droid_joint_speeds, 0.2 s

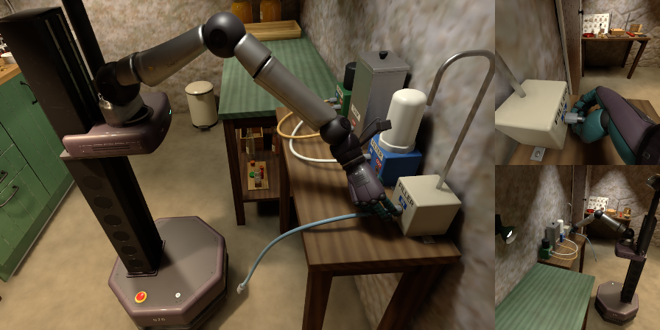R joints 13 70 -8 59 113 -30 -27, 755 -310 848, 61 -10 -79, -16 -99 1, 11, tips 9 33 123, 23 60 126, 5 57 124, -10 42 56, -22 41 51. Torso joints 679. Base. Camera 434 -796 1402, -3 78 -62, 100 -2 -7

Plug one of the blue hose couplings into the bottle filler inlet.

[0.00, -0.01, 0.00, 0.01, -0.01, 0.00, 0.01, 1.00, 0.000, 0.000, 0.000, 0.000, 0.000, 0.000, 0.000, 0.000, 0.000, 0.000, 0.000, 0.000, 0.000, 0.000, 0.000, 0.000, 0.003, -0.001, 0.00]
